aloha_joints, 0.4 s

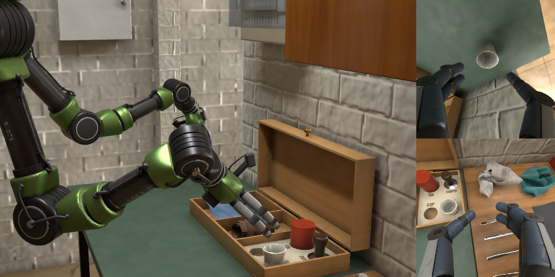R joints 38 8 114 49 -101 60, 559 -446 173, 67 -21 -71, -14 -98 16, 36, tips 0 -27 145, 12 26 147, -12 26 146. L joints 13 31 78 -9 -67 -141, 729 354 119, 22 -21 -95, 70 71 0, 76, tips 0 47 145, 12 -46 147, -12 -46 147. Torso joints 612. Base. Camera 91 -1365 586, 35 91 -23, 94 -35 0
[0.235, 0.547, 1.366, -0.152, -1.168, -2.466, 0.60, 0.000, 0.047, 0.145, 0.012, -0.046, 0.147, -0.012, -0.046, 0.147, 0.664, 0.148, 1.998, 0.855, -1.760, 1.047, 0.29, 0.000, -0.027, 0.145, 0.012, 0.026, 0.147, -0.012, 0.026, 0.146, 0.612, 0.000, 0.000, 0.000]

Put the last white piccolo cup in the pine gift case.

[0.229, 0.546, 1.245, -0.164, -1.060, -2.435, 0.60, 0.000, 0.047, 0.145, 0.012, -0.046, 0.147, -0.012, -0.046, 0.147, 0.664, 0.147, 1.997, 0.854, -1.759, 1.046, 0.29, 0.000, -0.027, 0.145, 0.012, 0.026, 0.147, -0.012, 0.026, 0.146, 0.612, 0.000, 0.000, 0.000]
